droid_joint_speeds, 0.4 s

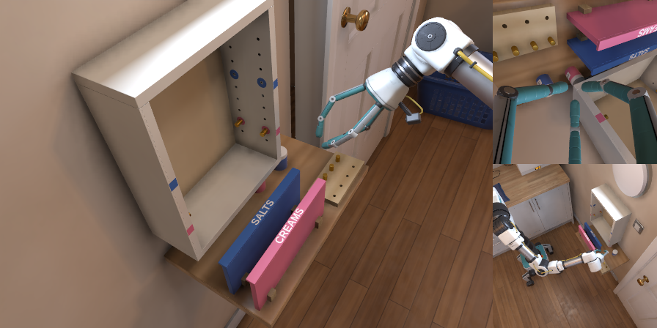R joints 19 42 10 83 72 -83 -67, 624 -483 169, 51 47 -72, 34 66 67, 24, tips 0 -18 199, 15 9 199, -16 9 200. Torso joints 434. Base. Camera 326 82 759, 49 -49 -72, -77 -62 -10

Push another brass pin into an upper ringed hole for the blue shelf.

[-0.09, -0.02, -0.17, -0.29, -0.30, 0.62, -0.96, 0.86, 0.000, 0.000, 0.000, 0.000, 0.000, 0.000, 0.000, 0.000, 0.000, 0.000, 0.000, 0.000, 0.000]
